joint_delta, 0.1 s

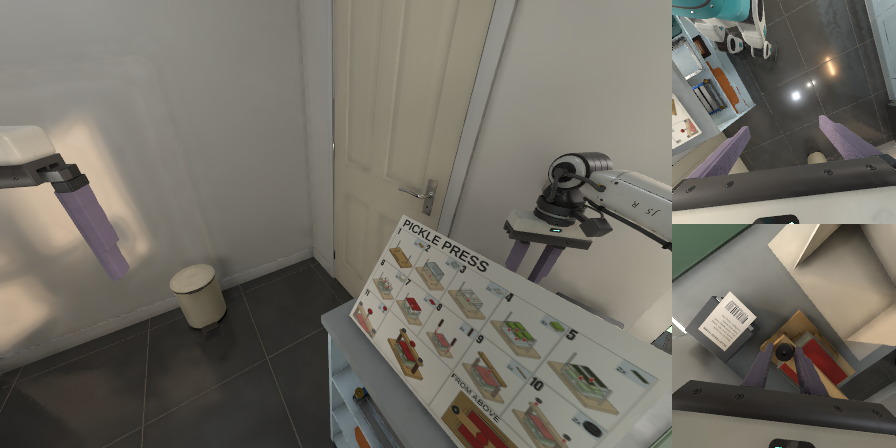R joints 89 47 -78 61 -96 99 -151, 570 -404 145, 0 0 -100, 26 97 0, 39. L joints 147 66 -116 105 -62 111 -124, 361 356 331, 0 0 -100, -29 96 0, 128. Torso joints 395. Base. Camera 160 3 529, 86 3 -51, 3 -100 0

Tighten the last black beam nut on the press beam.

R500500500500500500502485 B500500500
